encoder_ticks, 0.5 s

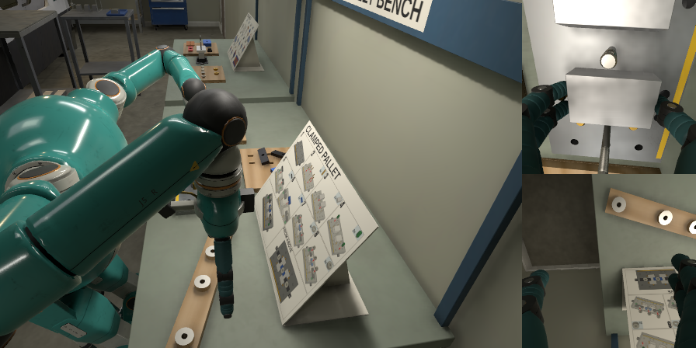R joints 120 110 -68 111 117 -110 -56, 362 -409 260, 0 0 -100, 0 100 0, 126, tips 0 -75 146, 12 74 147, -12 74 147. L joints 87 87 -57 142 -87 86 -103, 343 232 57, 6 0 -100, -100 0 -6, 85, tips 0 54 146, 12 -48 147, -12 -48 147. Torso joints 417. Base. Camera 346 -761 663, 16 81 -56, 98 -17 3
3411,3303,1278,3313,3376,791,1407,126,0,-75,146,12,74,147,-12,74,147,3035,3039,1401,3665,1064,3027,874,85,0,54,146,12,-48,147,-12,-48,147,417,0,0,2048

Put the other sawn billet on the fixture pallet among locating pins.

3411,3303,1278,3313,3376,791,1407,126,0,-75,146,12,74,147,-12,74,147,3035,3040,1401,3666,1064,3027,874,103,0,61,146,12,-60,147,-12,-60,147,417,0,0,2048
